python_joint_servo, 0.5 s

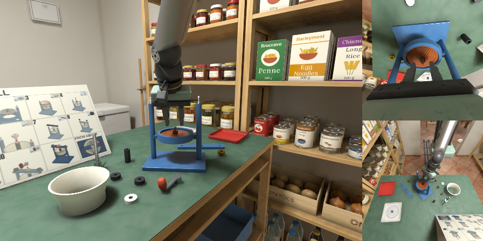R joints 4 32 -17 103 -13 27 48, 585 -229 149, 24 -35 -91, 81 58 -1, 36. Torso joints 578. Base. Camera 166 212 292, 65 -73 -22, -75 -66 -2
arm.servo_j([0.071, 0.564, -0.298, 1.789, -0.234, 0.477, 0.843])
arm.gripper.move(0.036)
torso.move(0.578)
base.move(0.000, 0.000, 0.000)

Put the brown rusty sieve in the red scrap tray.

arm.servo_j([0.092, 0.632, -0.294, 1.772, -0.226, 0.416, 0.841])
